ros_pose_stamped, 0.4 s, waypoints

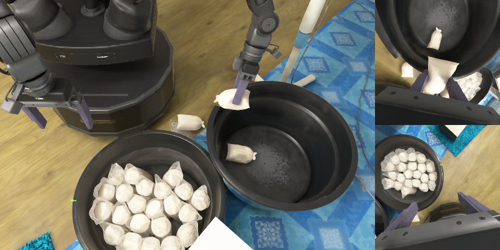R 501 45 484, 0 0 -100, 0 -100 0, 110. L 289 522 333, 32 -21 -92, 94 -7 34, 49. Camera 881 358 1059, -55 0 -84, -1 100 0
right_pose: {position: {x: 0.5013, y: 0.0446, z: 0.4836}, orientation: {x: 1.000, y: 0.000, z: -0.001, w: 0.001}}
right_gripper: {position: 0.1100}
left_pose: {position: {x: 0.2892, y: 0.5223, z: 0.3327}, orientation: {x: 0.728, y: 0.656, z: 0.050, w: 0.190}}
left_gripper: {position: 0.0486}

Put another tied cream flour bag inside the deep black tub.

right_pose: {position: {x: 0.5012, y: 0.0445, z: 0.4836}, orientation: {x: 1.000, y: 0.000, z: 0.000, w: 0.001}}
left_pose: {position: {x: 0.3603, y: 0.5737, z: 0.2777}, orientation: {x: 0.732, y: 0.655, z: 0.072, w: 0.172}}
left_gripper: {position: 0.0436}
